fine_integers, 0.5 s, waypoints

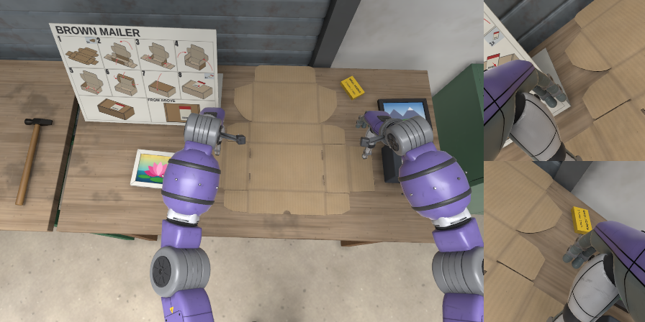R 715 -155 942, -16 0 -99, 99 0 -16, 83, tips 15 -2 124, 21 95 125, 4 96 125, -12 96 122. L 713 249 937, -16 0 -99, -99 -1 16, 82, tips 15 2 124, 21 -95 126, 4 -96 125, -12 -96 122. Base. Camera 378 173 1784, 30 1 -95, 3 -100 0
71466,-15521,94171,-21385,-21343,1652,8253,1521,-209,12435,2099,9506,12548,403,9581,12525,-1245,9590,12161,71344,24941,93736,21468,-21319,-1690,8234,1526,203,12437,2099,-9499,12550,403,-9563,12527,-1247,-9597,12158,0,0,0

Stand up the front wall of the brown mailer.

71997,-15607,88255,-21415,-21355,1717,4754,1517,1779,12436,2094,8006,12551,407,8286,12530,-1242,7983,12164,71834,24927,88169,21505,-21356,-1637,4756,1522,-1785,12438,2095,-8054,12553,407,-8268,12532,-1245,-7989,12160,-6,2,0
